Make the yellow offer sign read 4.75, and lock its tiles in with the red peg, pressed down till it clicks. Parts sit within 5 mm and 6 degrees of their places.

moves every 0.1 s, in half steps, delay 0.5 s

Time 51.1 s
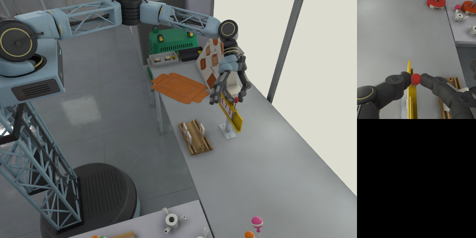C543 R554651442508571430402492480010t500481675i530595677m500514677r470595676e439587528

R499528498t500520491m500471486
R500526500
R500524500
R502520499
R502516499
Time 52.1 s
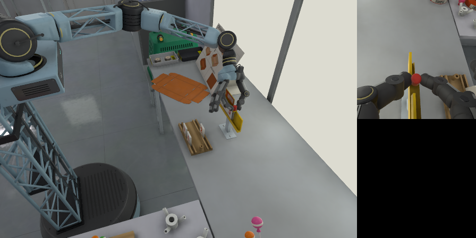C543 R554662442509571430402492480010t500481675i530595677m500514677r470595676e440593527

R500500500
hold
hold
hold
Rt500512495m500482493
Rt500502499m500497499
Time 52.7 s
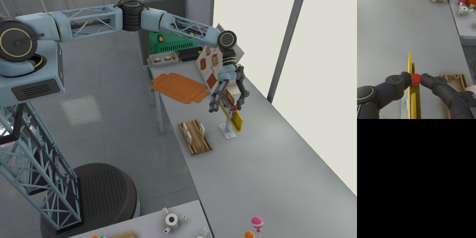C543 R554662442508571430402492480010t500481675i530595677m500514677r470595676e440593527

Rt500499500m500501500
hold
Rt500499500
Rm500500499
Rt500496500m500503500
Rt500491500i500514493m500510500r500513493
Ri500517491m500511501r500517491
Rt500495501i500521487m500507501r500517490
Rt500499501i500517488r500515489
Rr500513490
R500496500i500507494
R502486499i500504496
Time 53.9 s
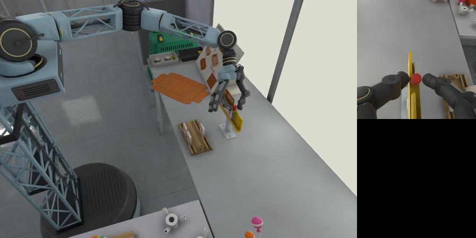C543 R554662442508571430402492480025t500474675i530602673m500522677r470601673e440592527

R499472498r500503498
R495460496502500496500i500504497
R485458496504500488500i500505496r500501499
R475464493506500477500i500503497
R462472490507500468500
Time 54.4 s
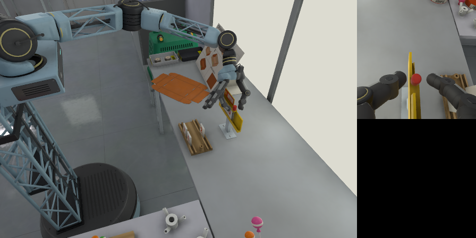C543 R554661442509571430402492480032t500471676i530621660m500527678r470622659e440592527

R453476488511500459500i500501499r500504497
R449476486512500458500
R452478487510500462500r500503497
R463484489507500468500
R475490493506500477500
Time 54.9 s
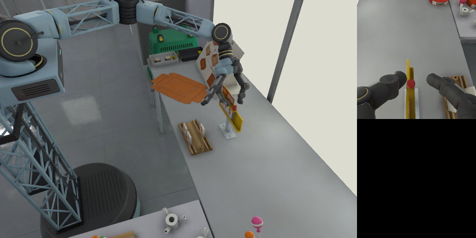C543 R552653441515572432402501480032t500471676i530625657m500527678r470622659e435586532

R484494494504500488500
hold
hold
R500502500500500500500
R500500500
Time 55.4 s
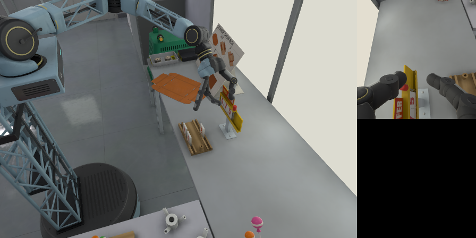C543 R540648438540569440409537481032t500471676i530623658m500527678r470625657e420576544

hold
hold
hold
hold
hold
